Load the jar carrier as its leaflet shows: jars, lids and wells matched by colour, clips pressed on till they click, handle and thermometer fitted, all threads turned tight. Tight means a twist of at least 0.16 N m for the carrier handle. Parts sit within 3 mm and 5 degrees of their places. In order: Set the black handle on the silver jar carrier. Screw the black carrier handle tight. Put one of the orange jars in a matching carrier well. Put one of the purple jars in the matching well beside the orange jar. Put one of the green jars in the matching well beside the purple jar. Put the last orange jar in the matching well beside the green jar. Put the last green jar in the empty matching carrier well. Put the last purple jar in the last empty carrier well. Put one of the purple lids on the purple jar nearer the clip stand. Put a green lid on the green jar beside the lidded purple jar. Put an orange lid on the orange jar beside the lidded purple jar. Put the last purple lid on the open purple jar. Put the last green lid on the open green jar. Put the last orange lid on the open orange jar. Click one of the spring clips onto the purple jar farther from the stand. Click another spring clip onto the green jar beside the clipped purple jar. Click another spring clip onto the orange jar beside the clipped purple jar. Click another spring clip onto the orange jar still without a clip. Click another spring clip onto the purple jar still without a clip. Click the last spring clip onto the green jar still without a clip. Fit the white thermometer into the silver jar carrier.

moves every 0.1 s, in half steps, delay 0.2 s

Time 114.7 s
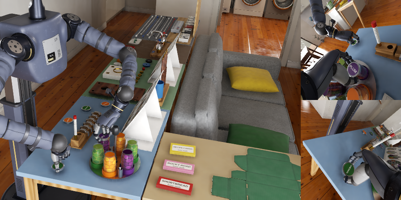C528 R415749555500600502482498598047t515513624i524574625m506575625r490540562l479540556e362662507 L461729584498600500573502568053t515491625i524423626m506424626r490458556l478458551e482665675

R543400511500492500500e523476493 L497468508r500502507l500502506
R569424518501488502500r500501497l500500498 L488468535500502500500t500498500l500501504
R593454524501486502500 L475476568500504500500r500500504
R608470529501484502500 L465496596500506500500r500500502l501500502e510490586
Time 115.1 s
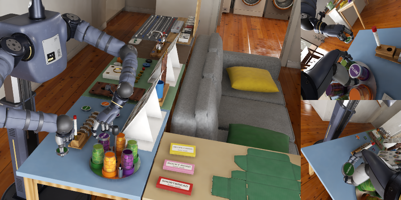C528 R422728556500600502478498597047t515512624i524574626m506574625r490540559l479540553e361655505 L460724585498600500573502568067t514495625i524413626m506413626r490459562l478461556e483663676

R613474531500482500500r499501499l500501499 L455514610500508500500r500500502e503496595
R610482528499482498500 L448526615500508500500l500500502e494504599
R596492525500484500500 L443530613500508500500r500500501e486508596
R564508516500490500500r500502499l500501499 L434532605501508502500l500500501e481508589
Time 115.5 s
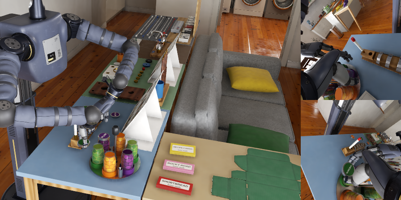C528 R446721562499600503466497594047t515512624i524574626m506574625r490541557l479541552e384660509 L452724606499600500576501564066t514494625i524413626m506413626r490460565l479461558e485661693

R531520507499496498500 L427532599501508502500
R510516503499498498500 L419532594500508500500
L411532586500506500500
L407534580500506500500
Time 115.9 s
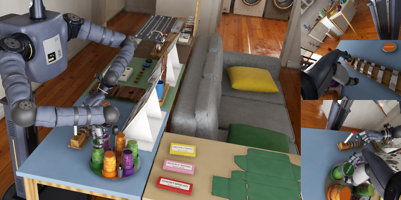C528 R458723565499600502460497591047t515512624i524574626m506574625r490543556l478542551e400663516 L438731629498600499580502560066t514494625i524413626m506413626r490460566l479461559e481663713

L405534576500508500500
L407538571501508502500
L416542561499506503500
L443538542498504501500
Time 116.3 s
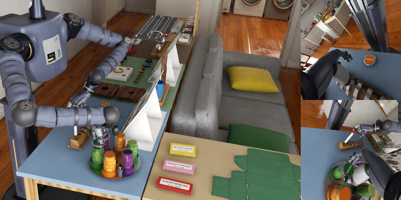C528 R458723565499600502459497591047t515512624i524574626m506574625r490543556l478542551e400664516 L418738647499600499583502556066t514494625i524413626m506413626r490460566l479461559e473668725

L470530522
L488518509
hold
hold
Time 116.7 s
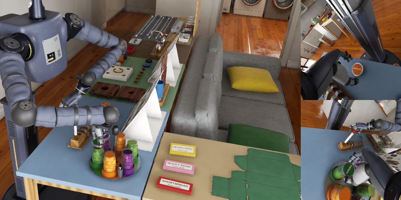C528 R458723565499600502459497591047t515512624i524574626m506574625r490543556l478542551e400664516 L407746655498600498584503554066t514494625i524413626m506413626r490460566l479461559e466674731

hold
R499510503497500503500 L498518501t501497500i500503500m500504500
R500522504496500506500 L496536500i500504500m500505500
R500526504498500505500 L497538499t500496500m500505500e499514487
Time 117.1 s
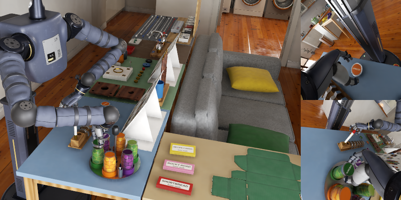C528 R458724565499600502459498591047t515512624i524574626m506574625r490543556l478542551e400664516 L407747654498600498584503554066t514494625i524413626m506413626r490460566l479461559e466674731

R499520503 L500530500t500496500i500504500m500505500e502508488
R499512498 L500518500t500496500i500504500m500505500
Lt500496500i500504500m500506500
Li500505500m500506500
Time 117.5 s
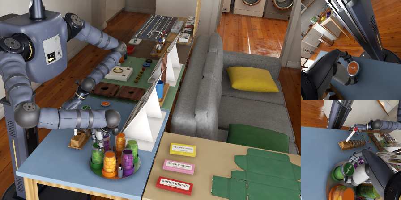C528 R458729566496600501459498591047t515512624i524574626m506574625r490543556l478542551e402666518 L406754654498600498584503554056t515490625i524418626m506419626r490460566l479461559e466677729

Li500505500m500506500
R500500500 Lt501495500i500505500m500506500
Rt502517498 Lt501500500i500506500m500501500
Rt502513499i499493499m500494499 L500500500i500506500
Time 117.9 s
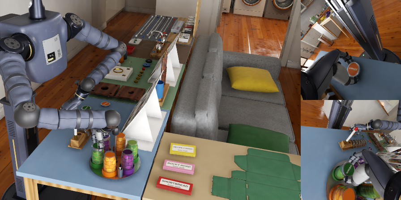C528 R457729566496600501459498591047t515512624i524574626m506574625r490543556l478542551e402666518 L406754654498600499584502554050t515489625i524424626m506426626r490460566l479461559e466677729

R500502500t501504500i500498500m500498500 L500488500t500495500i500502500m500503499
Rt500499500i500501500m500501500 L506468498500498500500t501487499i499504499m500507498r500500498l500499498
Rt499498500i500502500m500502500 L518440485500492500500t501481498i499506498m500509497r500500497l501500497
R500502500t500497500i500503500m500503500 L531422470501484502500i499507498l501500497
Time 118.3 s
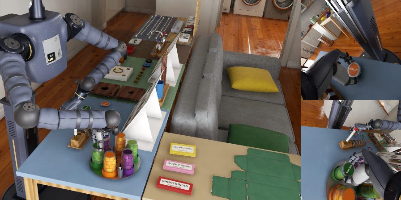C528 R458729566496600501459498591048t516512624i524574626m506575626r490543556l478542551e402666518 L406752654498600499584502554049t515490625i524426626m506427626r490460566l479461559e466677729

R500500500t500496500i500504500m500504500 L555426453501472502500t501482497i499509498m500510497r500500497l501499498
R500494500t500493500i500511500m500511500r500498504l500498504 L574440437500464500500t501482498r500500497l500500498
R500482500t500497500r500499504l500499503 L585456428500460500500m500509498l500500498
R499470496r500498507l501498506 L590468424500458500500r499500497l500500498
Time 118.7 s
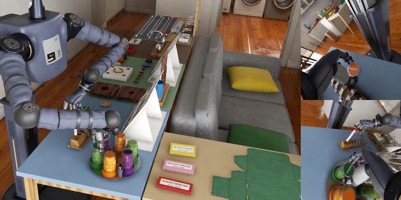C528 R457729566496600501459498591056t515508624i524578626m507579626r490543556l478542551e402666518 L416737646498600498575503566046t515488624i524426625m506428625r491460562l479460556e469671731

R488454481500502500500t500501500l500499503e481472479 L590474422500456500500
R472446462500504500500r500500504l500500503e462464468 L590476422499456498500r500499497l500499498
R453460435499504498500r500500502l500500502e435468461 L590476422499456498500
R440478414501506497500r500500502e418474461 L590476422499456498500
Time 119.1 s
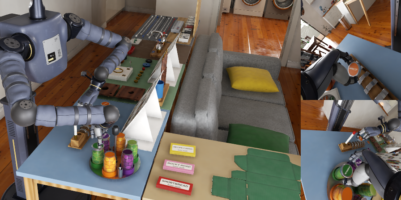C528 R456721563496600500460498592067t515506624i524587626m507587625r490540563l478540556e400663515 L435730630498600498550502587046t515488624i524426625m506428626r490460559l479460553e473669726

R434488403501508497500e409474465 L591476421499456498500t500482498r499499499l500499499
R432492404499508498500r500500502l501500501e412472472 L591478421499456498500
R437492411499506498500 L592478423499456498500
R445492421499506498500 L590480424499458498500r500499499e516502438
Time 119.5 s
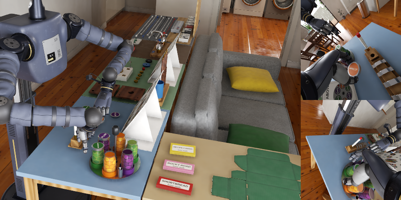C528 R441716542499600501466499594067t515506624i524587626m507587625r490541565l478540558e378654506 L457724610499600498515502599046t515488624i524426625m506428626r490458557l478459552e478670713

R460496443l500499501 L587486427499458498500e513502435
R475498465498502501500 L579496433499462498500
R490498485 L556508452499474498500
L532516477499486498500
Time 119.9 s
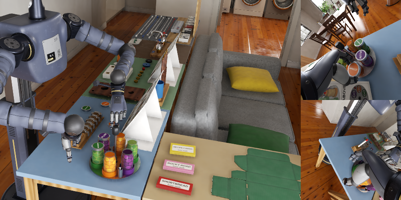C528 R432715530500600500468500595067t515506624i524587626m507587625r490541566l479539559e369651504 L474721596500600498487502599046t514488624i524426625m506428626r490458556l478459551e480671702

R501500502500500500500 L512512493499494498500
L502506499
hold
hold
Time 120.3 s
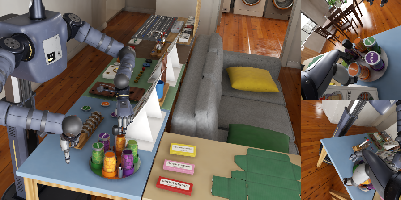C528 R431715528500600500469500595067t515506624i524587626m507587625r490541566l479539560e367650504 L480723591500600498477502597046t514488624i524426625m506428626r490458556l478459551e480673696

L500512496502500493500
L501522491503500486500
L500524494503500490500
L499520498
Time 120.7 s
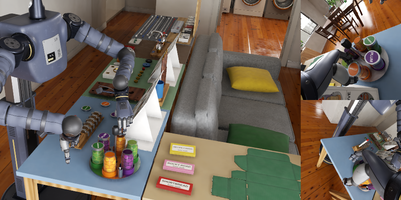C528 R431715528500600500469500595067t515506624i524587626m507587625r490541566l479539560e367650504 L481725590504600499477502597046t514488624i524426625m506428626r490458556l478459551e480673695

L500512500
hold
hold
L500502500t501486499i500506499m500507498
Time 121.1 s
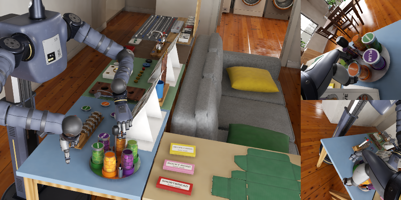C528 R431715528500600500469500595067t515506624i524587626m507587625r490541566l479539560e367650504 L481729589507600499477502597046t514488624i524426625m506428626r490458556l478459551e478675693

Lt500495500i500502500m500503500
Lt500501500i500499500m500499500
Lt500502500i500498500m500498500
Lt500503500i500496500m500497500
L499494503t500504500i500496500m500496500
L499478503t500507500i500489500m500486500r500500503l500501502
L500462504t501503500m500488499r500501504l501502506
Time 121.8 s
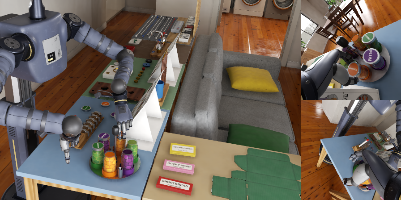C528 R431715528500600500469500595067t515506624i524587626m507587625r490541566l479539560e367650504 L481729589507600499477502597053t514492624i524423625m506425626r490458556l478459551e478676693

L491446521500498500500t501500500r500502507
L479442545500496500500r500500504l500501502
R498498501 L464468579501494502500r500499503l500500502e498484572
L453504604501492502500t500499500r500500502e482496597
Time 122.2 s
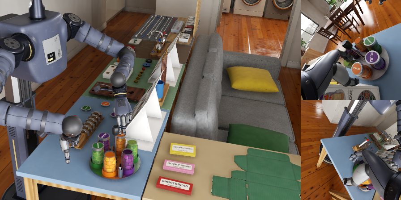C528 R431715528500600500469500595067t515506624i524587626m507587625r490541566l479539560e367650504 L479720593507600499476503597067t515495624i524413625m506413625r490459562l479461557e480673696

L451530616500492504500r500500502
L455544616500492504500l500500502
L466550615499492503500r500501501
L473550616499492503500r500501501
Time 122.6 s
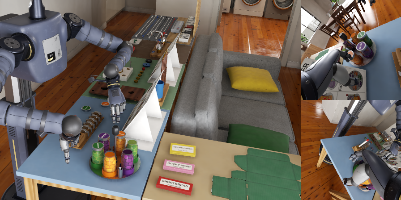C528 R431714528500600500469500595067t515506624i524587626m507587625r490541566l479539560e367650504 L470721615505600499471503596067t515494624i524413625m506412625r490459564l478461558e476672715

L482550619501492504500
L492550621501494504500l501500500
L503550621499494503500
L511548620499492503500
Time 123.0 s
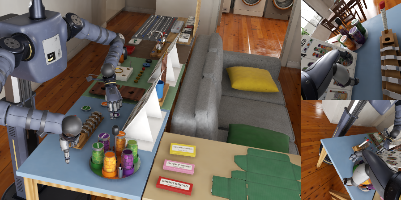C528 R431715528500600500469500595067t515506624i524587626m507587625r490541566l479539560e367650504 L465732641504600499465502594066t515494624i524413625m506412625r490460565l478461559e463669740

L516546616499492503500
L516544606499492503500
L510532580
L507520551501498502500
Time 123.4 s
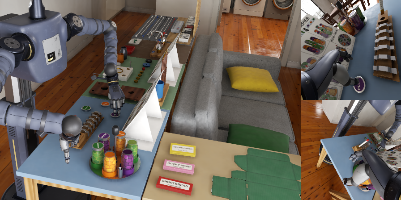C528 R431715528500600500469500595067t515506624i524587626m507587625r490541566l479539560e367650504 L467742667502600498460503591066t515494624i524413625m506412625r490460566l479461559e449656758

L504510522
L500504506
hold
hold
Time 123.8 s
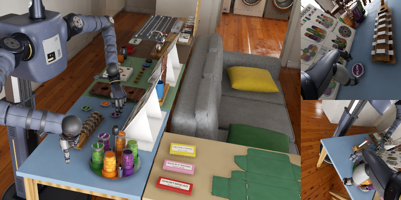C528 R431715528500600500469500595067t515506624i524587626m507587625r490541566l479539560e367650504 L468746676501600498458503591066t515494624i524413625m506412625r490460566l479461559e445650761

L497516497500498500500t500496500i500504500m500504500
L497534497t500495500i500505500m500505500
L499538498500498500500t500495500i500505500m500505500
L499532498t500496500i500505500m500505500
L498520501t500496500i500505500m500505500
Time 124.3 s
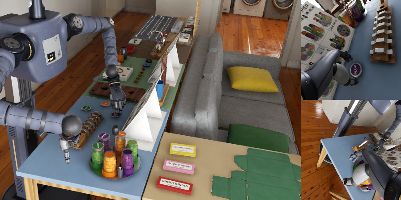C528 R431715528500600500469500595067t515506624i524587626m507587625r490541566l479539560e367650504 L468751676501600498457502590059t515490624i524417625m506416625r490460566l479461559e445655760

L500506500t500496500i500505500m500505500
Lt500496500i500505500m500505500
Lt500495500i500505500m500505500
Lt500500499i499500500m500505500
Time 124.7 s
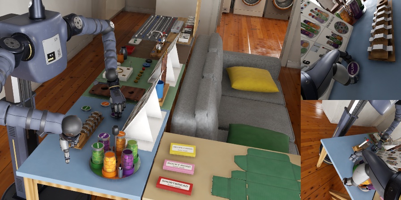C528 R431714528500600500469500595067t515506624i524587626m507587625r490541566l479539560e367650504 L468754676501600498457502590051t515488624i524422625m506421625r490460566l479461559e445656760

Lt500496500i499502500m500501500
L500500500t500490499i499504499m500502499r500500499l500500498
L501484502t501483499i500508499m500505499r500500497
L500464500t501482498m500506498l501500497
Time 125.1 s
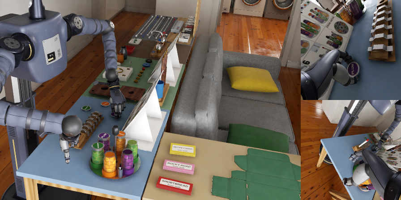C528 R431715528500600500469500595067t515506624i524587626m507587625r490541566l479539560e367650504 L468754675501600498457502590050t515489624i523424626m506425625r490460566l479461559e446656760

L500432496t501483498i499509499m500508498r500500497
R500500500 L504406488i499510499r500500497l501499498
L506396472i499510498l500500498
L508400454t501483498r500500497l500500498
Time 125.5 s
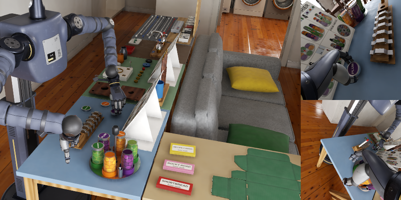C528 R431715528500600500469500595067t515506624i524587626m507587625r490541566l479539560e367650504 L468746675501600498457502590047t515486624i524424626m506425625r490460563l479461557e445651761

L512412433500502500500
L516424414r500499497l500499498e550532463
L520438398500502500500e574546443
L523452388500502500500
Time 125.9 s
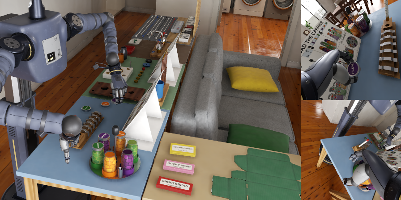C528 R431715528500600500469500595067t515506624i524587626m507587625r490541566l479539560e367650504 L470725666501600498457502590047t515486624i524425625m506425625r490460559l479460554e446646762

L522462382500502500500r499499498l500499498
L522464380500502500500
L524466381499504498500
L524468381r500498499
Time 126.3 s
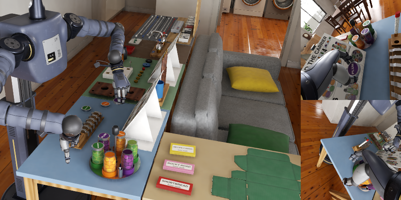C528 R431715528500600500469500595067t515506624i524587626m507587625r490541566l479539560e367650504 L474714642501600498459502591047t515486624i524425625m506425625r490459557l478459552e463658745

L524468381498502501500e558512379
L522466382498502501500e549498378
L522466382499502498500
L522468382499502498500
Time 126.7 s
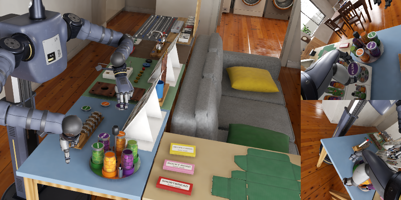C528 R431715528500600500469500595067t515506624i524587626m507587625r490541566l479539560e367651504 L479707616501600498461502592047t515486624i524425625m506425625r490457556l478459551e478664719

L522470382
L522474382499502498500
L522490386497504499500
L522512392
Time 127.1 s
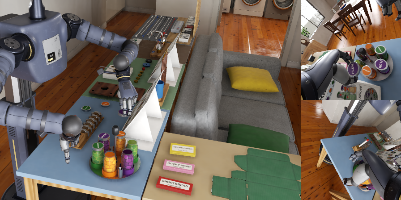C528 R431715528500600500469500595067t515506624i524587626m507587625r490541566l479539560e367650504 L484700590501600498462502593047t515486624i524425625m506425625r490457556l478459551e484662693

L520542408t502482497
L516568427e477516432
L511590453499502498500e474530456
L509598473e473542474
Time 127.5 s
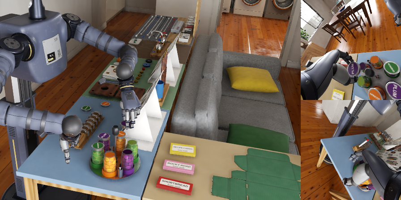C528 R431715528500600500469500595067t515506624i524587626m507587625r490541566l479539560e367650504 L488702566500600498464502593047t515486624i524425625m506425625r490457556l478459551e482662670

L505582490e478540487
L504554499e488524498
L501528502
hold
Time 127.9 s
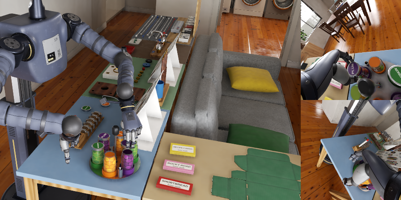C528 R431715528500600500469500595067t515506624i524587626m507587625r490541566l479539560e367650504 L490720558501600499465501594047t515486624i524425625m506425625r490457556l478459551e477669662

hold
hold
L504510500
L508520499502500499500
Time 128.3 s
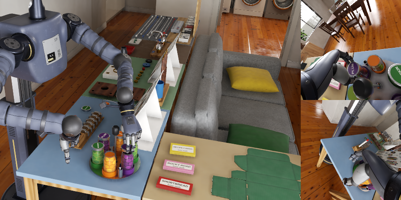C528 R431715528500600500469500595067t515506624i524587626m507587625r490541566l479539560e367650504 L490724558501600498465502594047t515486624i524425625m506425625r490457556l478459551e476670662

L506524500
L502520499
L498512501
L498504501
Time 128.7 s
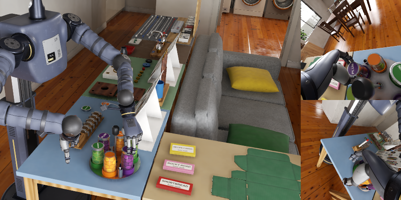C528 R431715528500600500469500595067t515506624i524587626m507587625r490541566l479539560e367650504 L491728558501600499465501594047t515486624i524425625m506425625r490457556l478459551e475672661

hold
hold
L500502500t501491499i499505499m500504499
Lt501500500i500501500m500501500
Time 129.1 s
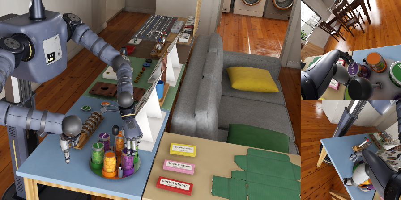C528 R431715528500600500469500595067t515506624i524587626m507587625r490541566l479539560e367650504 L491729558501600499465502594047t516487624i524424625m506425625r490457556l478459551e475672661

Lt500501500i500498500m500498500
Lt500502500i500497500m500497500
L500500500t500503500i500496500m500496500
L500494500t500507500i500491500m500491500r500501502l500501501
L500480500t499505500i500491500m500491500r500504504l501503503
L501460502r500501505l501502505
L500428506r500501503
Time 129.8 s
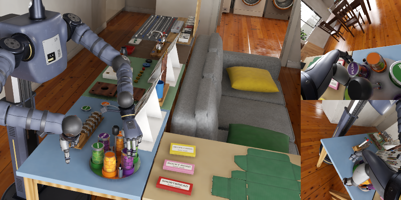C528 R431715528500600500469500595067t515506624i524587626m507587625r490541566l479539560e367650504 L491729558501600499465502594057t516491624i524419625m506420625r490457556l478459551e475672661

L498402512m500499500r500499505l500500502
L496390523l500499503e530448521
L494390535l500500504
L494406550r500500502l500500503
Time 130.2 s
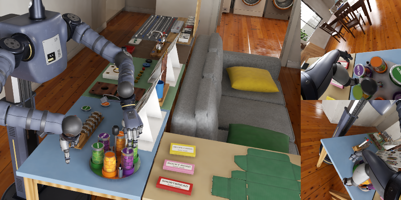C528 R431715528500600500469500595067t515506624i524587626m507587625r490541566l479539560e367650504 L491714559502600499465502594067t515494624i524413625m506413625r490459561l479461556e478666663

L491428566
L490456584r500501501
L488480595r500501501l501500500
L486506607e506504603
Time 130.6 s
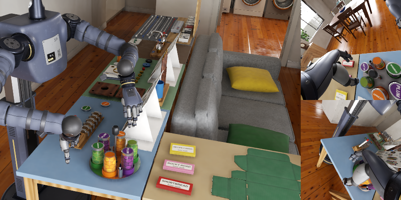C528 R431715528500600500469500595067t515506624i524587626m507587625r490541566l479539560e367650504 L489693572502600498465502594067t515494624i524412625m506413625r490459565l478461559e485657677

L483526616
L480542619
L480548618
L476554613501502502500
